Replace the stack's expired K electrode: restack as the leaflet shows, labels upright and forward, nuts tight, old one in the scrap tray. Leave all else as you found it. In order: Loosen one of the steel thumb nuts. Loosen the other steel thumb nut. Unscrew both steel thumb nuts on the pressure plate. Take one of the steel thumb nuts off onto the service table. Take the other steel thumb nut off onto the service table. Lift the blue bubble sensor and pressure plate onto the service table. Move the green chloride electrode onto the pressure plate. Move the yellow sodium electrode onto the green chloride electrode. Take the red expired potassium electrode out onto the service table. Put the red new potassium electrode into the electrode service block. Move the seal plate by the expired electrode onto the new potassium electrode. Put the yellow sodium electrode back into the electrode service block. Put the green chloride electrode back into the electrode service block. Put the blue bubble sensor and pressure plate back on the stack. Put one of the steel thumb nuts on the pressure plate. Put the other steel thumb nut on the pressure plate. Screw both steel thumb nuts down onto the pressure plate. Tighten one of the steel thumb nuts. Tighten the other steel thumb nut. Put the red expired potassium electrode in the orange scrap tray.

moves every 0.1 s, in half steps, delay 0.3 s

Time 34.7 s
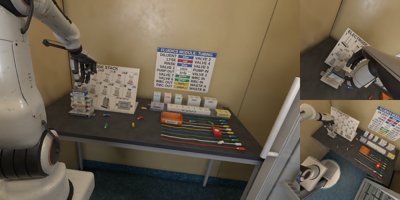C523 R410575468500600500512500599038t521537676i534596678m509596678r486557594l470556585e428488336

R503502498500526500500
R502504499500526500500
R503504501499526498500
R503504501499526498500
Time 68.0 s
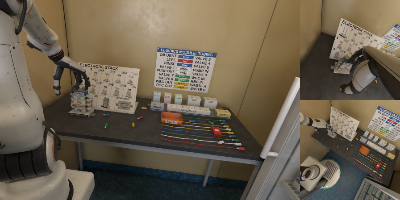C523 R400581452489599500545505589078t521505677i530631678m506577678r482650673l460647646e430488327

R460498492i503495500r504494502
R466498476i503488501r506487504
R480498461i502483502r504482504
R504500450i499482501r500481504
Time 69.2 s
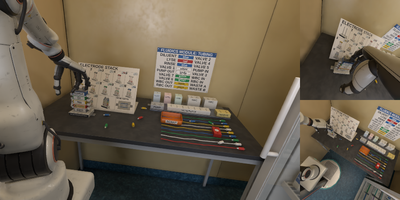C523 R400581452489599500545505589076t521505677i530628678m506577678r482648673l460647646e430488327

R458498493i502496501r503495501
R464498478i503489502r505488502
R480498461i503482502r505483504
R504500450i500481502r501482504
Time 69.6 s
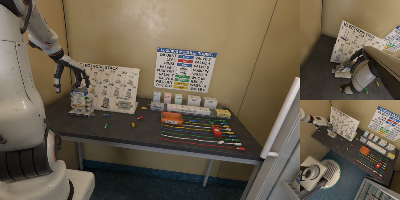C523 R395581458490599500546505589081t521505677i529637677m506577678r480656671l460647646e428488333

R529500456i496485500r498494502
R545498481i497503499r497506499
R549498507i499511499r497511498
R534498531i500513499
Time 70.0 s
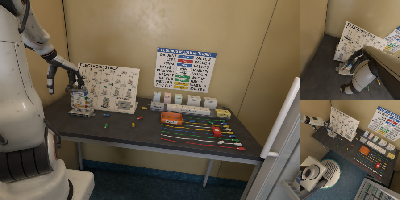C523 R391581452490599501544504589073t521505677i532621679m506577678r486640674l460647646e429488329

R512500545r499504499
R485500536
R466498517i501502500r501502499
R459498502r502501500
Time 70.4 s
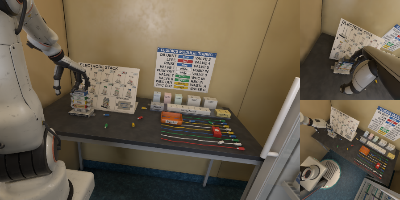C523 R400581452489599500545505589076t521505677i530628678m506577678r482648673l460647646e430488327

R458498493i503497501r504497501
R466498476i503490502r505489503
R480498461i501484502r504482505
R505500452i498482502r500481504
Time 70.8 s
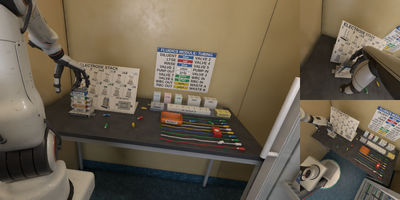C523 R395581458490599500546505589081t521505677i529637677m506577678r481656671l460647646e428488333

R529500456i495485500r497493502
R544498479i497502499r496507499
R551498506i500510499r498511498
R535498532i501512499r499509498
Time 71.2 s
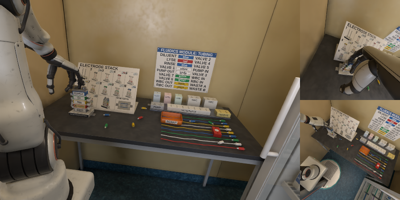C523 R391581452490599501545504589074t521505677i532623679m506577678r486639675l460647646e429488329

R512500545
R483500537i500503500r500502499
R466498517i500502500r500502499
R459498502i501501501r501500499
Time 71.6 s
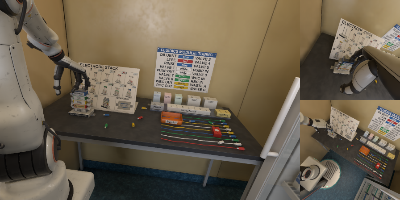C523 R400581452489599500545505589076t521505677i530628678m506577678r482648674l460647646e430488326

R458498493i503497501r503496500
R466498476i504490502r505489502
R480498461i503483502r504482504
R505498452i499482502r500483504
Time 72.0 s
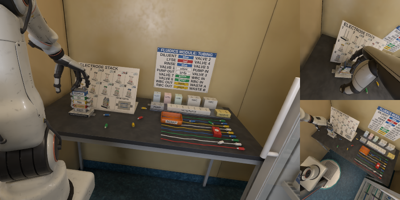C523 R395581458490599500546505589081t521505677i529637677m506577678r480656671l460647646e428488333

R529500456i495488500r497493503
R545498481i497504499r497506500
R551498506i499510499r498510499
R534498531i500510499r499508498
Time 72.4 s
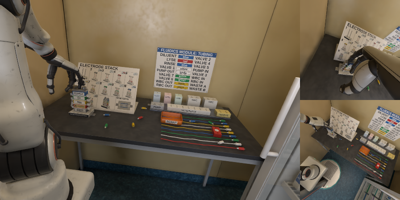C523 R391581452490599501545504589073t521505677i533622679m506577678r485640674l460647646e429488329

R509500544i500505499r500504499
R483500537i500503500r500502499
R467500519r500502499
R459498502i501502500r502501499
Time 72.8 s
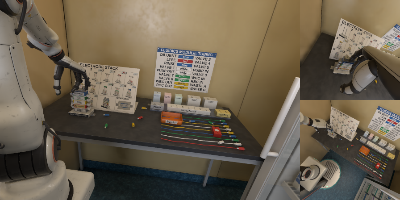C523 R400581452489599500545505589076t521505677i530628678m506577678r482648673l460647646e430488326

R458498493i503498500r504497500
R464498478i504490501r506490503
R480498461i503484502r505483505
R505498452i499481502r500484504
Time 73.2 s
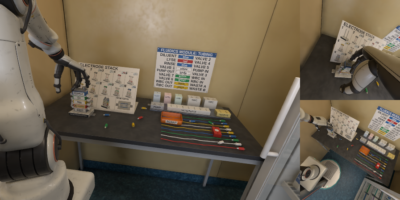C523 R395581458490599500546505589081t521505677i529637677m506577678r480656671l460647646e428488333

R529498456i495484501r497493502
R544498479i497503500r496505499
R549498507i499511499r497509498
R535500532i500512499r499508498
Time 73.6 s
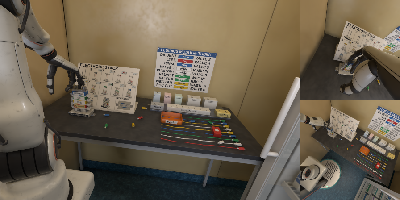C523 R391581452490599501545504589074t521505677i533623679m506577678r486641674l460647646e429488329

R512500545i500506499
R485500536
R466498517i501502500r500501500
R459498502i501502500r501500500
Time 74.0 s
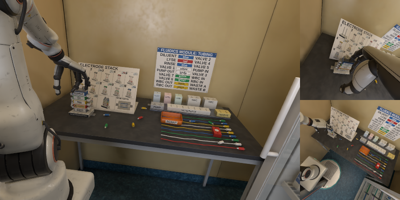C523 R400581452489599500545505589076t521505677i530628678m506577678r482648673l460647646e430488327

R458498493i502498501r503496501
R468500475i501491501r505489503
R483500461i500485501r504483504
R508500452i497485501r500481504
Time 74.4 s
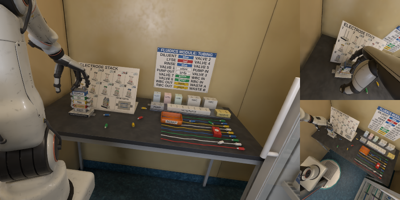C523 R395581458490599500545504589081t521505677i530637677m506577678r480656671l460647646e428488333

R524498456i496490500r497494501
R521498473i498504500r497507499
Ri500510500r498511498
Ri501510500r499509498
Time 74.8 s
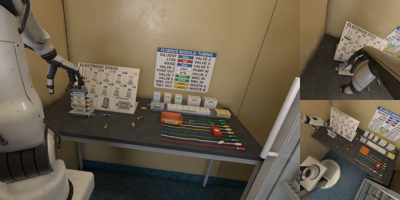C523 R391581452490599501544504589074t521505677i531623679m506577678r486639675l460647646e429488329

Ri501505499
R504498500
R525496506
R543498515
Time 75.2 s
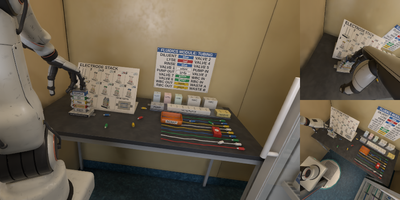C523 R394581449490599501545504589077t521505677i529629679m506577678r482648673l460647646e431488325

R536498534
R513500546r500501500
R485498536
R466498517
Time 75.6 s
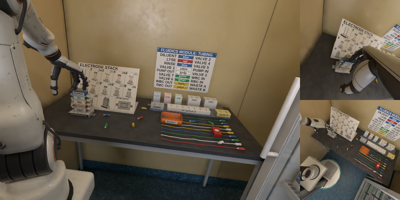C523 R398581450489599500545504589077t521505677i530631678m506577678r482649673l460647646e431488325

R459498502
R460500492i501495501r503494501
R468500475i501488502r504488502
R484500460i500487502r504484503
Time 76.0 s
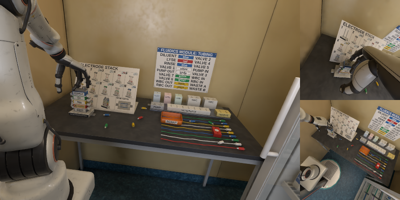C523 R397581458490599500545505589079t521505677i529634677m506577678r481653672l460647646e428488332

R508500452i498487502r500484504
R528498458i497496501r498497501
R545498481i498505499r497507499
R549498507i500508499r498511498
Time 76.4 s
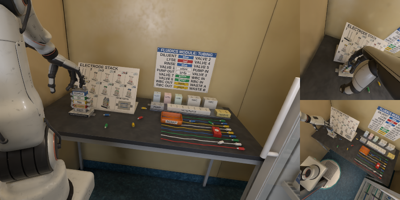C523 R390581454490600501544504590075t521505677i531626679m506577678r485644673l460647646e428488331

R535500532i501507499
R512500545i501504499r500504499
R485500536
R466498517
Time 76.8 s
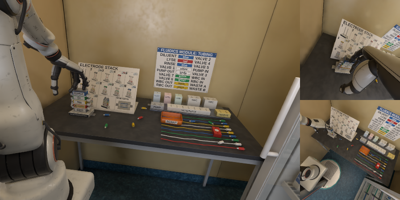C523 R398581450489599501545504589076t521505677i529627679m506577678r483646673l460647646e431488325

R458498501
R460500492i501495501r502495501
R468500475i501489502r503489503
R484500460i499487502r503483504
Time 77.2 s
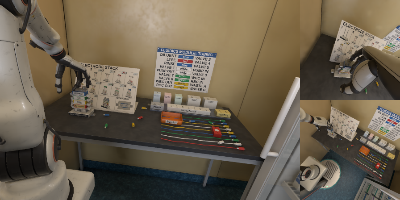C523 R397581458490599500545505589079t521505677i529634677m506577678r481653672l460647646e428488332

R508500452i497486502r500483504
R525498458i496494501r498493502
R521498473i498504499r498507499
Ri501509499r499511498
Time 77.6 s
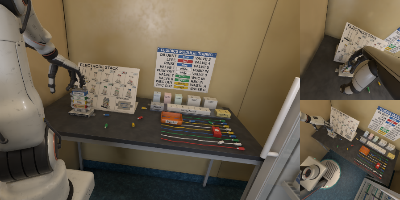C523 R390581454490600501544504590076t521505677i531626679m506577678r485646673l460647646e428488331

Ri502509499r499509498
hold
R501498497t500502500i500500499m500516500r500499499l500498501
R500494493t500508500i500493500r500493500l500494503
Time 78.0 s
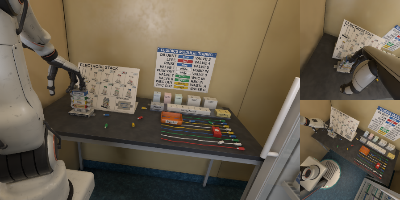C523 R394581449489599501545504589075t521505677i528626679m506577678r483646674l460647646e431488325

R501490490t500512500i500489500r500489500l500490505
R502484492t500511500i500488500m500504500r500488500l500490505
R503478498t500510500i500489500r500489500l500489504
R508470509499496498500t500510500i500488500r500489500l500489503
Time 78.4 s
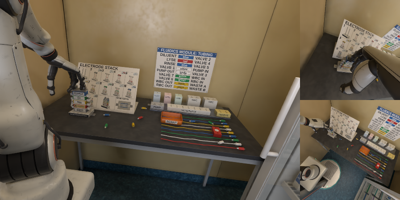C523 R393580448490599500545504589079t521508677i530628678m506590678r482646673l461642649e431488325

R517470520500490496500t500509500i500488500r500489500l500491501
R534482538501480494500t500509500i500488500r500489500l500489500
R548498553502472492500t500509500i500487500r500488500l500489500
R558508565501468490500t500509500i500494500r500488500l500488500
